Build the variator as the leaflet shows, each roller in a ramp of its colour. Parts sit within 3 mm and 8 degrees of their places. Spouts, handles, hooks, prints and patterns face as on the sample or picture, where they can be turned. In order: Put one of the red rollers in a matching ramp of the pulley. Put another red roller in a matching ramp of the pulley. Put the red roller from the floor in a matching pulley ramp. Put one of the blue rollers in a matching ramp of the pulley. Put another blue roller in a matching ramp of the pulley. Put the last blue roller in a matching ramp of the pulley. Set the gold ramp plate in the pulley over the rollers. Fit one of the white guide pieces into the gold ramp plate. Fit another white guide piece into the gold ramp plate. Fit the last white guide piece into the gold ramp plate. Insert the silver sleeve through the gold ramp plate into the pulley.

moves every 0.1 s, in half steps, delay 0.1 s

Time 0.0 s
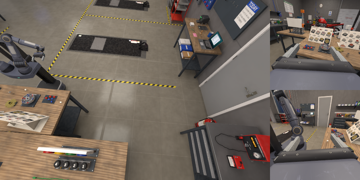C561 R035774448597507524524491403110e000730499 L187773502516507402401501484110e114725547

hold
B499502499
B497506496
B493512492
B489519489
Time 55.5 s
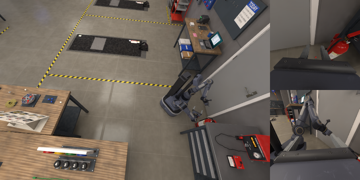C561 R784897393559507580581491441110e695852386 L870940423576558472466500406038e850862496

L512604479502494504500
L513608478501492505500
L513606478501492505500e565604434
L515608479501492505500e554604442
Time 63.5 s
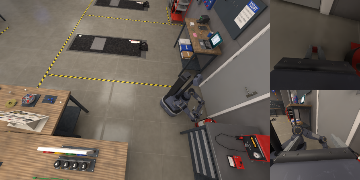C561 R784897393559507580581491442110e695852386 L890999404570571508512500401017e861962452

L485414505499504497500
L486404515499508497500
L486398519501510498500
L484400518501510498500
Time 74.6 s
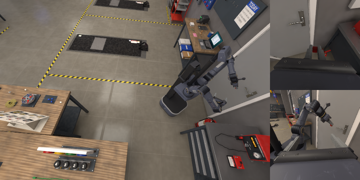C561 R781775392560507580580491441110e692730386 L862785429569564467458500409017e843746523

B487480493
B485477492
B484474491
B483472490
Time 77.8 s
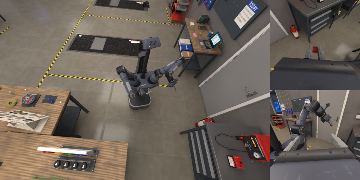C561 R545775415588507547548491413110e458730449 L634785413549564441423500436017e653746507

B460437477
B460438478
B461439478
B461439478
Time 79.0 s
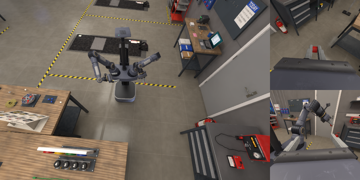C561 R456775453595507531532491406110e380730498 L544785435538564433413500450017e582746523

B473458485
B475461486
B477464486
B479466487
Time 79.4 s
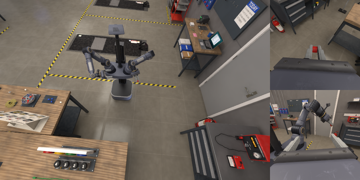C561 R434775465596507527527491404110e360730514 L521785444535564432411500454017e564746530

B481470489
B483472491
B484475491
B487478492
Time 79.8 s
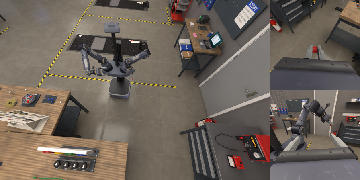C561 R418775475597507523524491403110e346730526 L505785450533564431410500457017e550746535

B488481493
B490485495
B492488495
B495491496
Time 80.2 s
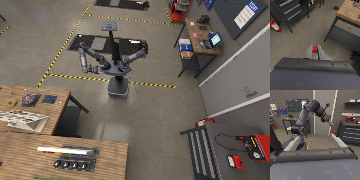C561 R409775481597507521522491403110e338730534 L495785455531564430409500459017e542746538

B497494498
hold
B500497499
B502494497
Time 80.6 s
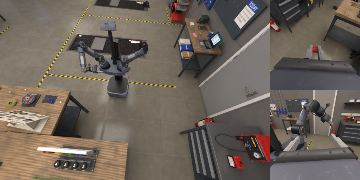C561 R406775483598507521521491403110e335730536 L491785456531564430409500460017e539746540

B504488495
B506483493
B508478491
B510474489
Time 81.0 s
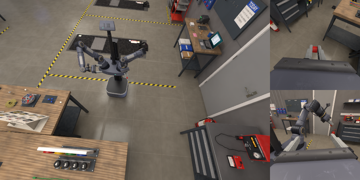C561 R399775482598507519520491402110e327730537 L484785454529564429408500461017e532746536

B511469487
B512464484
B514460483
B515456481
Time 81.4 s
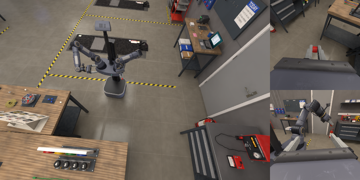C561 R385775480598507516516491402110e316730537 L469785449527564428407500464017e520746530

B517451480
B518448478
B519444476
B520441474
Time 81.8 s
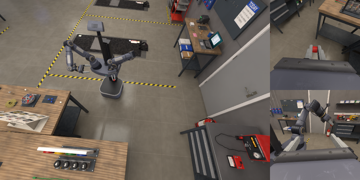C561 R359775478599507510511491401110e294730539 L441785443523564427405500470017e497746520

B521437474
B522435473
B523433472
B523431470
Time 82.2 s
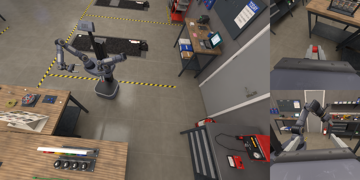C561 R326775478600507502503491400110e266730544 L405785437517564425403500477017e467746510

B524429470
B524428469
B524428470
B524426468
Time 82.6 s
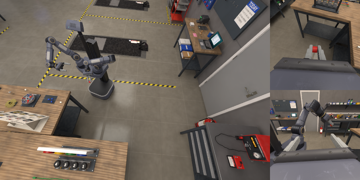C561 R287775482600507494494491401110e234730552 L363785433511564424401500486017e432746500

B524427469
B524428469
B525427469
B525427469
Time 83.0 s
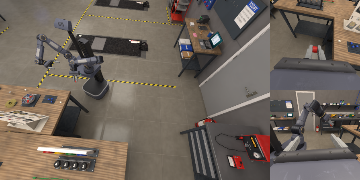C561 R244775490598507483484491402110e194730567 L314785434503564423400500496017e384746493

B524430471
B523431471
B522434472
B521436473
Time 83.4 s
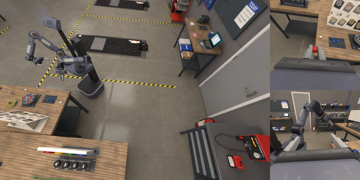C561 R207775500597507475476491403110e164730582 L271785438496564423400500505017e347746491

B521439474
B520441475
B519444476
B518447478
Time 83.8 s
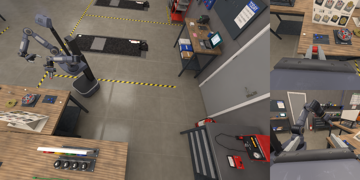C561 R176775511594507468468491406110e140730596 L236785445490564424401500512017e316746492

B517451479
B516454480
B514461483
B513463485
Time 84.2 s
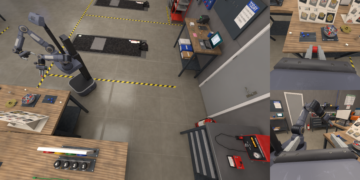C561 R152775522592507462463491408110e123730608 L208785452486564425402500518017e292746494

B511468487
B509473488
B508478490
B506484493
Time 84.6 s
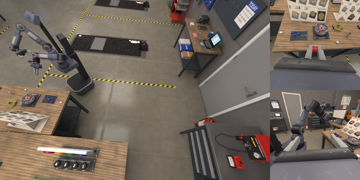C561 R138775530591507459459491409110e112730616 L191785458483564425402500522017e278746496

B504488495
B502493497
hold
hold
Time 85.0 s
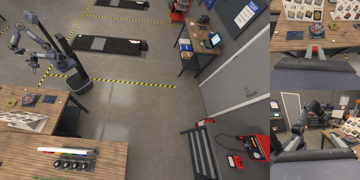C561 R133775533590507457458491410110e109730618 L185785460482564425403500523017e274746497

hold
hold
hold
B502500502
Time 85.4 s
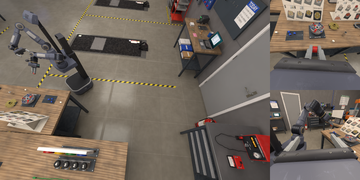C561 R133775532590507457458491410110e109730618 L185785460482564425403500523017e274746497

B511498510
B525495522
B541493534
B551492542
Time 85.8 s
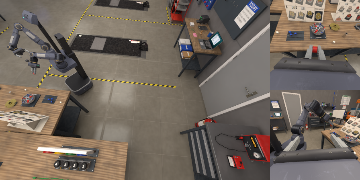C561 R132774528591507460461490409110e104730612 L186784457484564425402499520017e272746496

B558491549
B558491550
B556492548
B549493542
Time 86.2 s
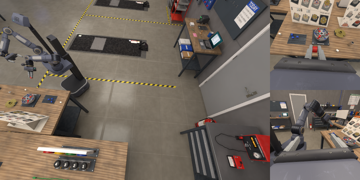C561 R121775504596507473473491404110e084730585 L184785441494564424400500507017e266746492

B538494533
B523496520
B509498508
hold
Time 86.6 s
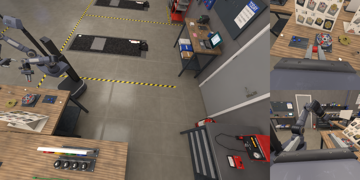C561 R116775486598507483483491402110e071730563 L185785429502564423400500497017e262747488

hold
hold
hold
hold
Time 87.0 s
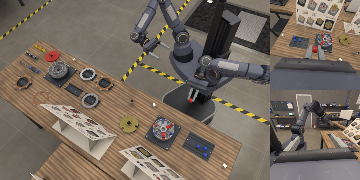C557 R525761492577507437437491423110e523716581 L558771409464564432411500547017e653732423

hold
hold
hold
L480492493502516498500
L458486485504532496500
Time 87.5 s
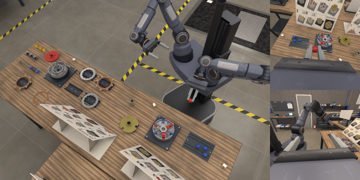C557 R525761492577507437437491423110e523716581 L557771408464564432412500547017e652732423

L449488480506538496500
L447494482506538496500
L445500482506540496500
L447506482504538496500
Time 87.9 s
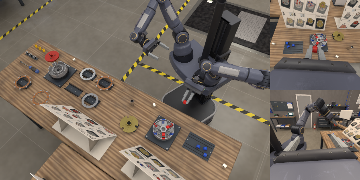C557 R525761492577507436437491423110e523716581 L546769404449569448428500570017e650739415

L449510482504538496500
L451514482504538494500
L451518482504538494500
L452522485502538494500
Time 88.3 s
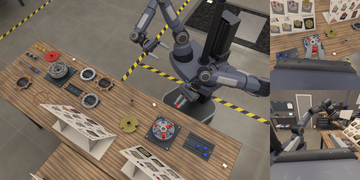C557 R525761492577507436437491423110e523716581 L536772400441572463447500585017e646745409

L454526487502538494500
L456530487502540494500
L460532487502540492500
L464536487500538492500
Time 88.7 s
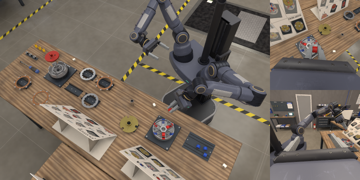C557 R525761492577507436437491423110e523716581 L526777397437576483473499596017e638755401

L464540491500538494500
L468542491500538494500
L470544491498538494500
L474548493498538492500
